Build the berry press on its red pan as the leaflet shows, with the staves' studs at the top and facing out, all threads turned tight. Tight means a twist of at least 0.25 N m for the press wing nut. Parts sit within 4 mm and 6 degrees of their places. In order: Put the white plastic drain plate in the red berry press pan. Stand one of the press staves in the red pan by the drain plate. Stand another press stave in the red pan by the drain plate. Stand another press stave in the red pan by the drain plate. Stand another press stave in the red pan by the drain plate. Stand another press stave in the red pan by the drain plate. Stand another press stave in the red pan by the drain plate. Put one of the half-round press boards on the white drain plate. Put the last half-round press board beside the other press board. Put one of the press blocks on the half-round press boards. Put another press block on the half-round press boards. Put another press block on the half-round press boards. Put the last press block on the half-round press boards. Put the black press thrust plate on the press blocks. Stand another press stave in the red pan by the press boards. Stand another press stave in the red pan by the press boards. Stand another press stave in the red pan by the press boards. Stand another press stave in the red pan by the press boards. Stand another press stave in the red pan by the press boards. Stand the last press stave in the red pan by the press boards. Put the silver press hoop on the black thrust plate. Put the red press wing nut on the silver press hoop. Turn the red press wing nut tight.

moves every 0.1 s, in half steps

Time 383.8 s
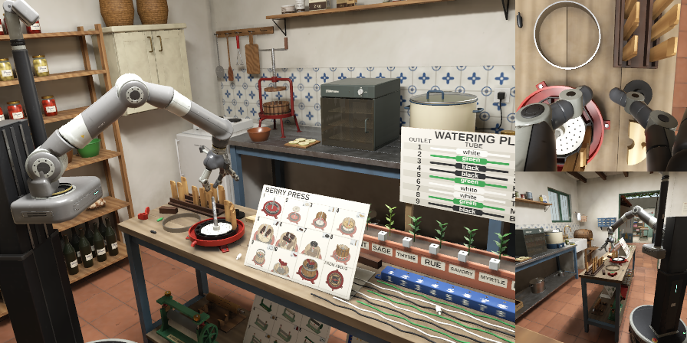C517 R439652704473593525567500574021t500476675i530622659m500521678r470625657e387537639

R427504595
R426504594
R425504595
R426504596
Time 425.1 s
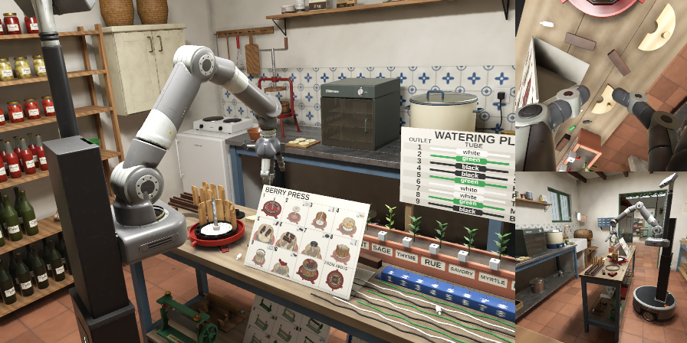C517 R505636650496600501533501595029t500473676i530625657m500525678r470624657e453516583

R597556500494584483500
R597556502493584483500
R595556503491582486500
R593560501488578489500
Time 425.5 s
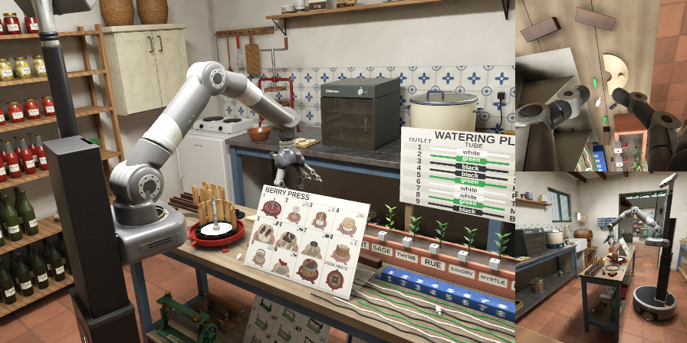C517 R527648650504600493583501556029t500473676i530625657m500525678r470624657e460529595

R587566501489574491500
R575580503489562493500
R558590502492548494500
R534580502494528496500
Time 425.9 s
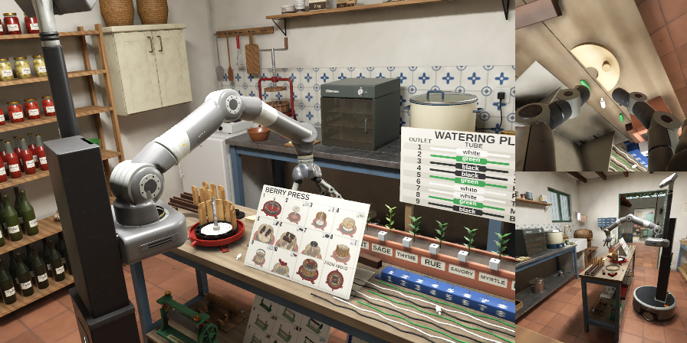C517 R541666650502598483599501515029t500473676i530625657m500525678r470624657e469552607

R515558499499510496500
R502530499501502497500
hold
hold
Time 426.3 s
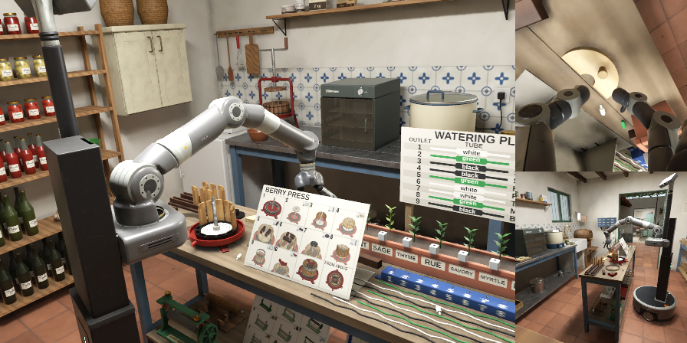C517 R542672650502598483599500513029t500473676i530625657m500525678r470624657e471559609

R502500499
hold
R499504498
R499520498500502500500
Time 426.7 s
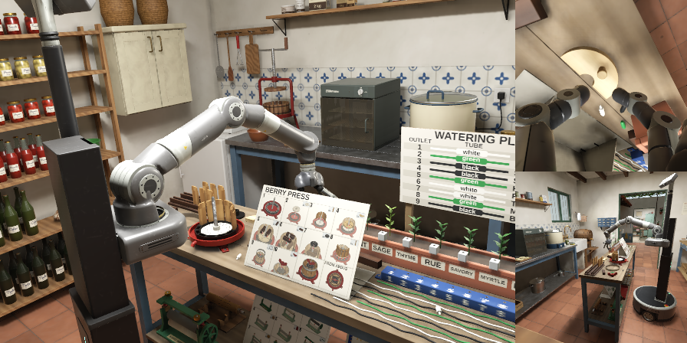C517 R542672650502598483599500513029t500473676i530625657m500525678r470624657e471559608

R502538499500504500500
R504550499500504500500
R502552499
R500544500500502500500
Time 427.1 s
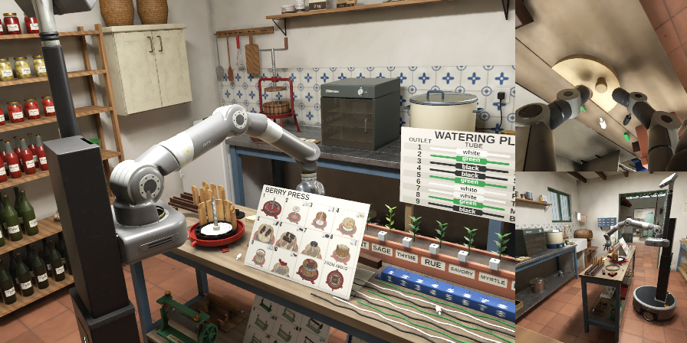C517 R543684650501598482599500510029t500473676i530625657m500525678r470624657e473566610

R500534500
R500518500
hold
hold
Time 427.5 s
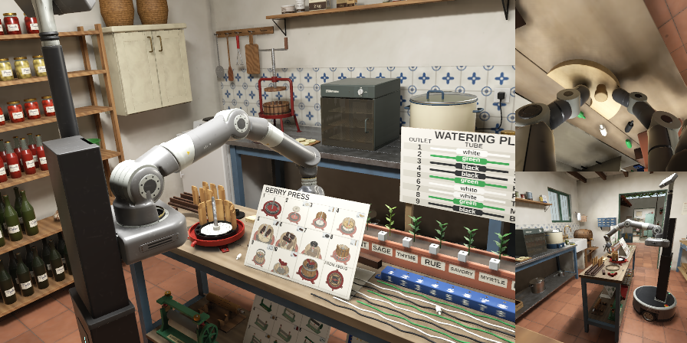C517 R543687650502598482600500510029t500473676i530625657m500525678r470624657e474569610

R500500500
Rt500504500m500496500
Rt500505500
Rt500505500m500496500
Rt500505500m500496500
